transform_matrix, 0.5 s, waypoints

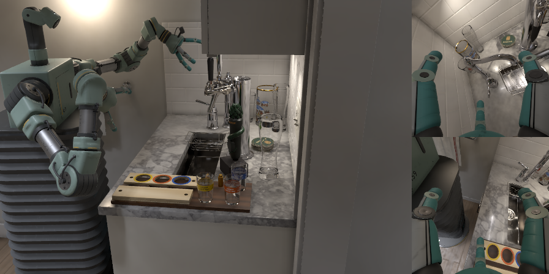R 311 -150 280, 1 85 -53, 94 -19 -29, 142, tips 0 -82 147, 71 41 147, -71 41 147. L 602 336 356, 81 -11 -57, -14 -99 0, 142, tips 0 82 147, 71 -41 147, -71 -41 147. Base. Camera 645 -1468 678, 0 93 -37, 100 -1 -2
right matrix: 0.343 0.939 0.008 0.311 0.496 -0.189 0.848 -0.150 0.798 -0.287 -0.530 0.280; gripper: 0.142; thumb: 0.000 -0.082 0.147; index: 0.071 0.041 0.147; middle: -0.071 0.041 0.147
left matrix: 0.567 -0.136 0.812 0.602 -0.078 -0.991 -0.111 0.336 0.820 0.000 -0.573 0.356; gripper: 0.142; thumb: 0.000 0.082 0.147; index: 0.071 -0.041 0.147; middle: -0.071 -0.041 0.147
base: 0.000 0.000 0.000

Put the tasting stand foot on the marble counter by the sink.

right matrix: 0.343 0.939 0.009 0.310 0.494 -0.188 0.849 -0.152 0.799 -0.287 -0.528 0.280
left matrix: 0.567 -0.136 0.813 0.602 -0.080 -0.991 -0.110 0.334 0.820 -0.003 -0.572 0.356
base: 0.010 0.024 -0.030
